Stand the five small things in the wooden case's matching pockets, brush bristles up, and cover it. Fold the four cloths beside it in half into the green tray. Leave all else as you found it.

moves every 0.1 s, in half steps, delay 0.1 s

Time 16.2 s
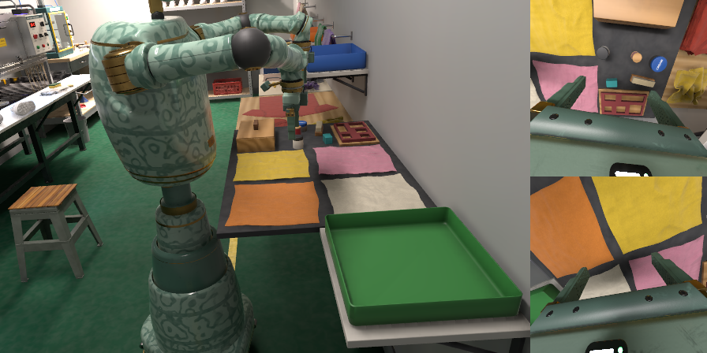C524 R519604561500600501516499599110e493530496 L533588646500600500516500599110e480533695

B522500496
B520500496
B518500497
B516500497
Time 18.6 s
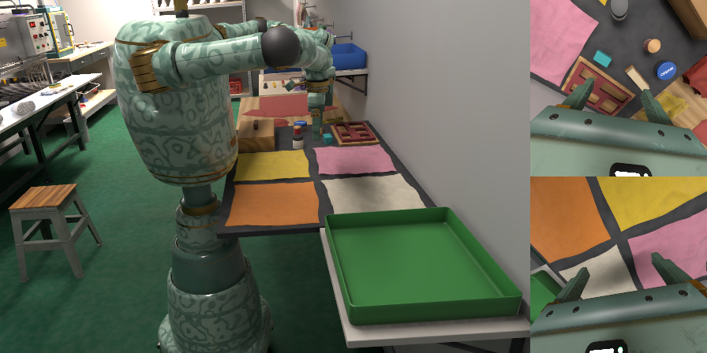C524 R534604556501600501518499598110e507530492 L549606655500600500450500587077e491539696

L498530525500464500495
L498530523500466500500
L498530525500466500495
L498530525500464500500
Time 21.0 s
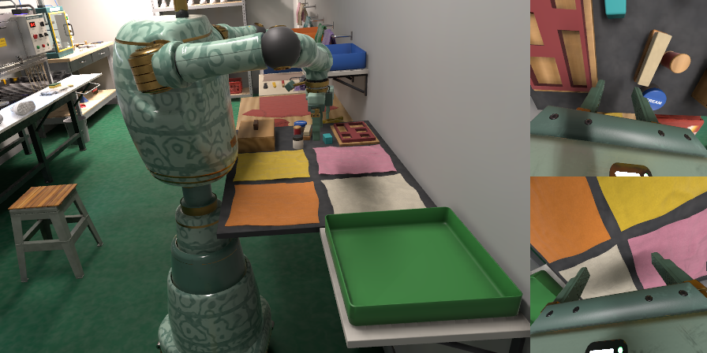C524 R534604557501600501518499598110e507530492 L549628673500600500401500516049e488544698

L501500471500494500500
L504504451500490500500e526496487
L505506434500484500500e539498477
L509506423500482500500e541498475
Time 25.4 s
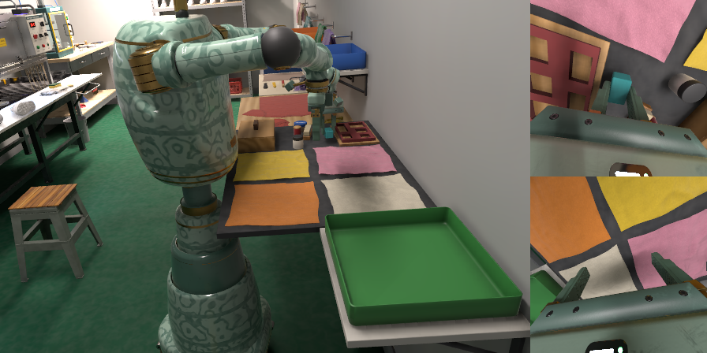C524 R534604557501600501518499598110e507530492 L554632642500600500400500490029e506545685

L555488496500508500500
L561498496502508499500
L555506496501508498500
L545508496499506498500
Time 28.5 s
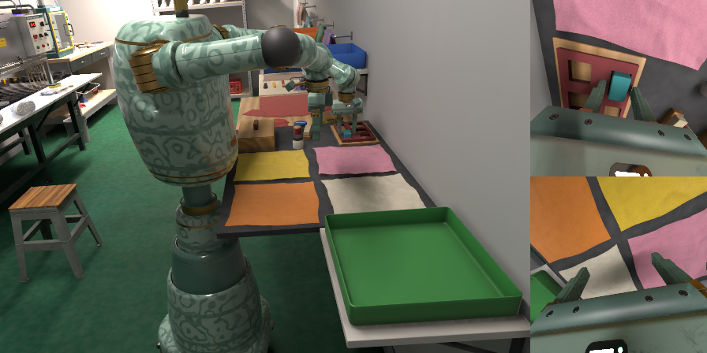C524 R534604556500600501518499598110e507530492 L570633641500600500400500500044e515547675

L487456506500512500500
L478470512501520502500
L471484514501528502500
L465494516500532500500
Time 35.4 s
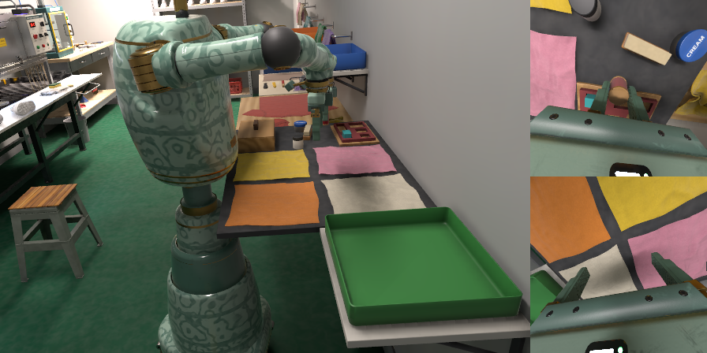C524 R534604557501600500518499598110e507530492 L556623650499600500502500600031e501543689

L584500467502496499500
L584498465499498498500
L584500465499498498500
L581502468499496498500
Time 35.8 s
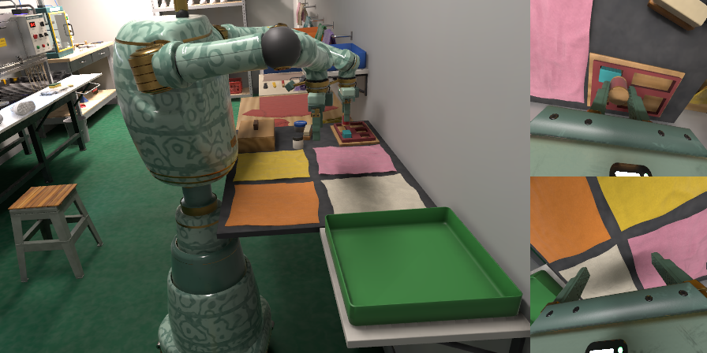C524 R534604557501600500518499598110e507530492 L575623643499600500500500600031e515545675

L569508473
L555514479
L534524487
L513532494
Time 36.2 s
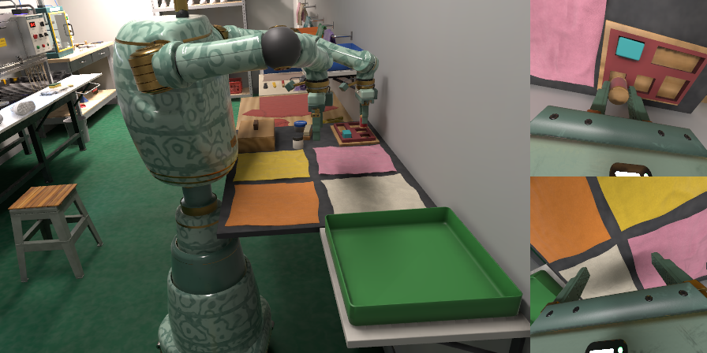C524 R534604556501600501518499598110e507530492 L587626638499600500499500600031e523550661

L502526499
L499516502
L498508501
L498502499500498500500
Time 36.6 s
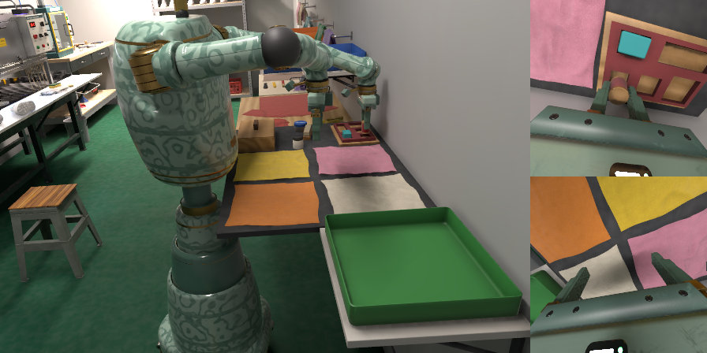C524 R534604557501600501518499598110e507530492 L588630638500600500499500600031e523552660

hold
hold
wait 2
L498502501
L498506501
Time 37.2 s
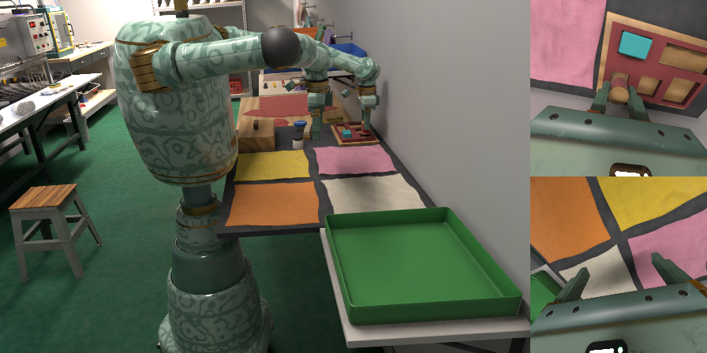C524 R534604556501600501518499598110e507530492 L588630638500600500498500600031e523552660

L498512501
L498516501
L498516501
L500514500
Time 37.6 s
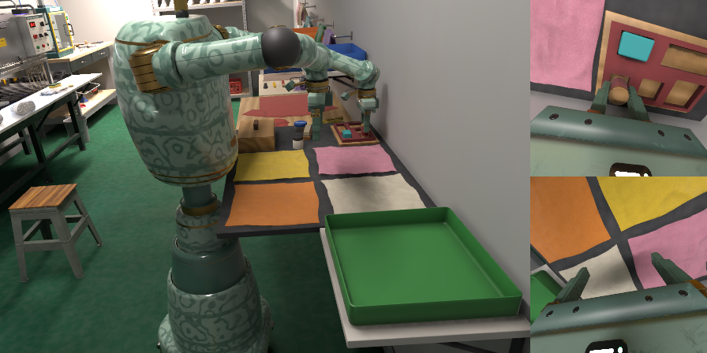C524 R534604556501600501518499598110e507530492 L588633638499600500498500600031e523554659

L500510500
L498508501
hold
hold
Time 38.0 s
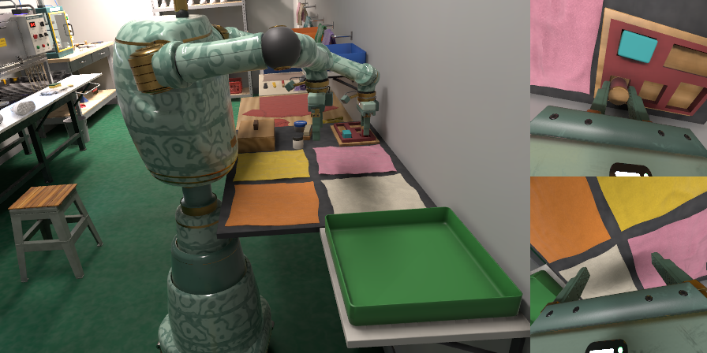C524 R534604556501600501518499598110e507530492 L588635638500600500498500600031e523555658

hold
hold
L500500500500500500517
hold
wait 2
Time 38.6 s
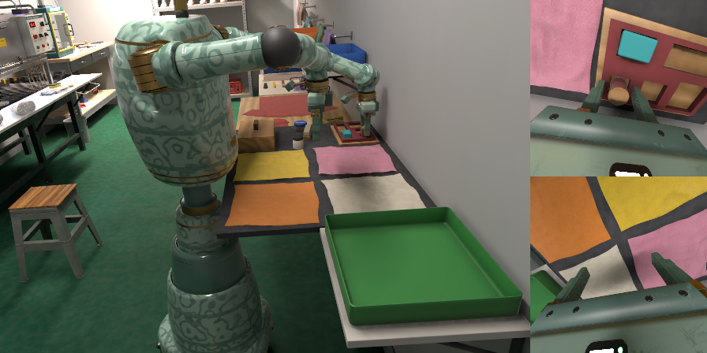C524 R534604557500600501518499598110e507530492 L588635638500600500498500600048e523555658

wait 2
L498490499e502486501
L498476501
L498458501
L496448499
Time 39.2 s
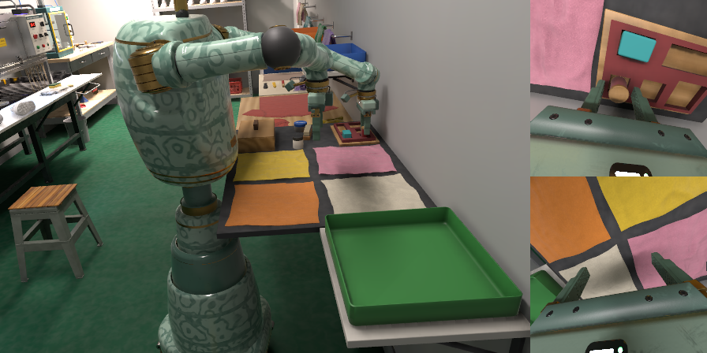C524 R534604556501600501518499598110e507530492 L588632638500600500498500600048e523551660

L481450499
L460460498500500500503
L433478497
L412492495501500502506
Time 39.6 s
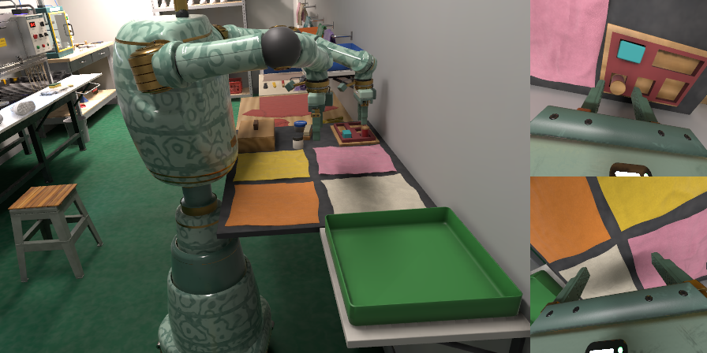C524 R534604556500600501518499598110e507530492 L582622637501600500498500600051e519545670

L401500493
L399502494
L397502494
L397502492499500502504
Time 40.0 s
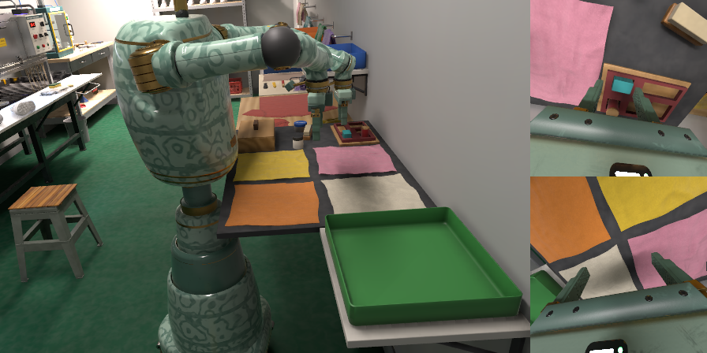C524 R534604556500600501518499598110e507530492 L560622636500600500498500600054e509543683

L397504492
L397504492501500502503
L398502492
L403504493
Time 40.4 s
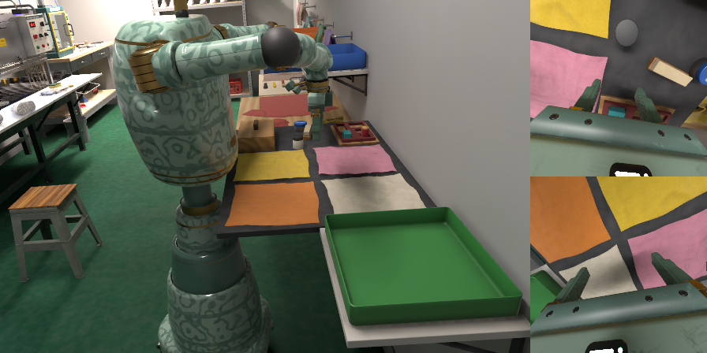C524 R534604557500600501518499598110e507530492 L538623634500600500498500600061e499543691

L420510494499500502500
L443516496e484502510
L468518498
L489514499
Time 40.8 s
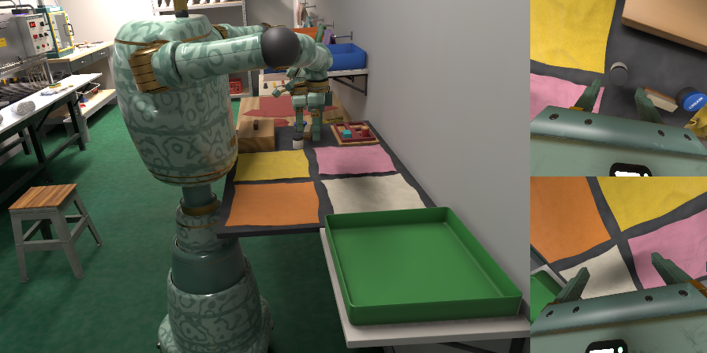C524 R534604557501600501518499598110e507530492 L523625633500600500498500600061e495544694

L496508499
hold
hold
hold
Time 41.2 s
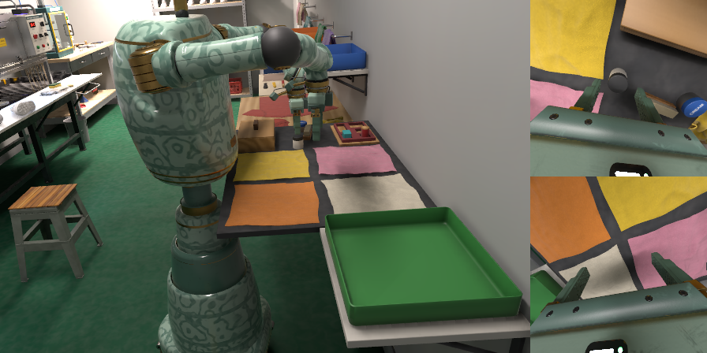C524 R534604557501600501518499598110e507530492 L522627633499600500498500600061e495545693

L502506499
L502514499
L500522500
L500532500499500498500
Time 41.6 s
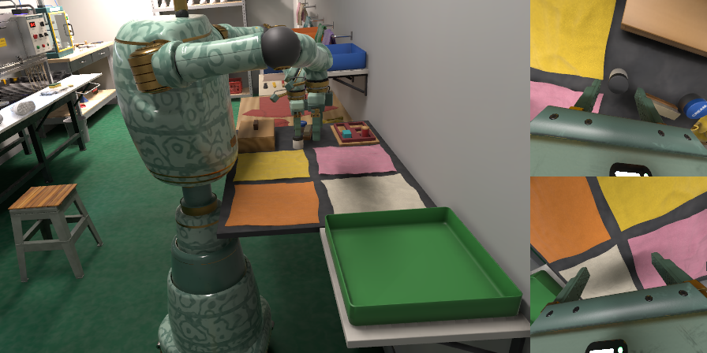C524 R534604557501600501518499598110e507530492 L522630633499600500498500600061e496546693

L501536498
L501534498
L500526500
L500516500
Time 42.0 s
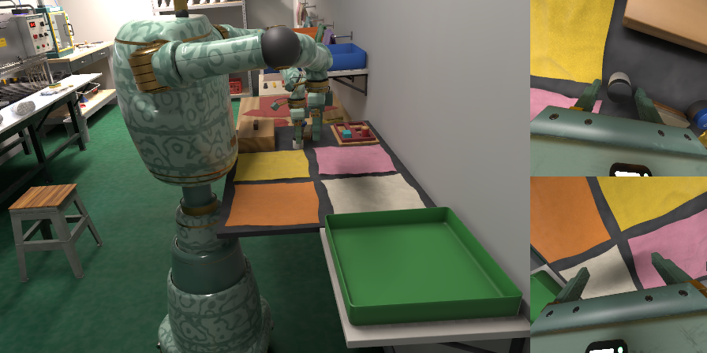C524 R534604556501600501518499598110e507530492 L523637632500600500498500600061e498549691

hold
hold
hold
L500500500500502500496
hold
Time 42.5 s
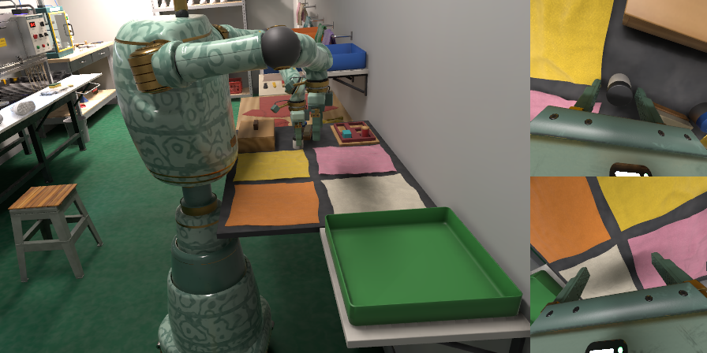C524 R534604556501600501518499598110e507530492 L523638633500600500499500600057e498549691

L498498501500500500496
hold
L500500500500500500496
L500500500
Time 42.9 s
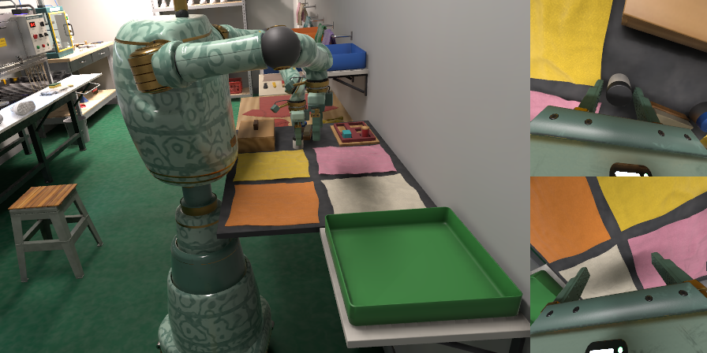C524 R534604556501600501518499598110e507530492 L523638633500600500499500600049e498549691

L499498498500500500496
hold
L498500501500500500496
L498500501
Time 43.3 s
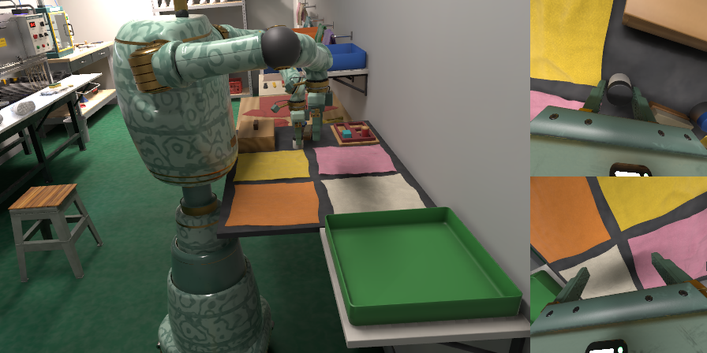C524 R534604556501600501518499598110e507530492 L523638632500600500499500600041e498549691

L500500500500500500496
hold
L500498500502500499496
hold
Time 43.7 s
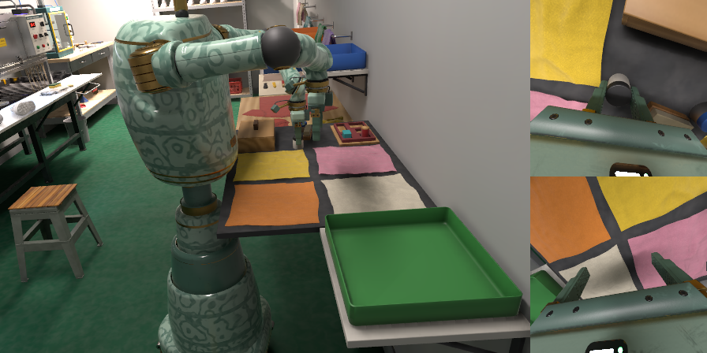C524 R534604557501600501518499598110e507530492 L523638633500600500499500600039e498549691

hold
hold
L498490501
L498478501
L498460501
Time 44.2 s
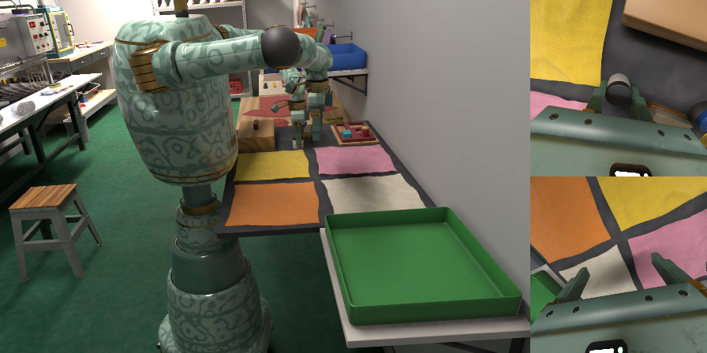C524 R534604557501600501518499598110e507530492 L523637633500600500499500600039e498548691

L502448499
L514448505
L530456511500500500500
L557472518
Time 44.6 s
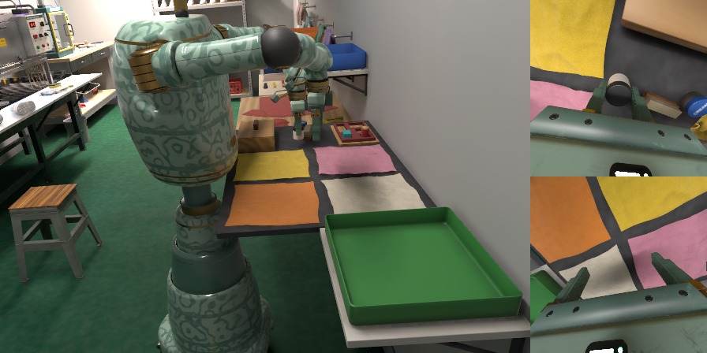C524 R534604556501600501518499598110e507530492 L525626633500600500499500600039e495544693

L579488525
L590496528e523490486
L593498529
L595496529
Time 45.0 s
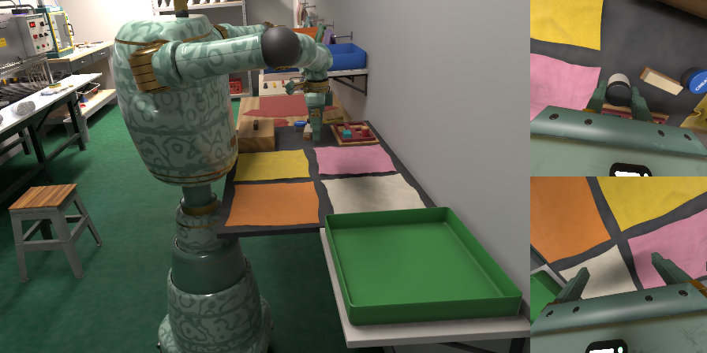C524 R534604557501600500518499598110e507530492 L542624639500600500499500600039e501543690

L593498529
L593498529499498498500
L595498529
L595498529
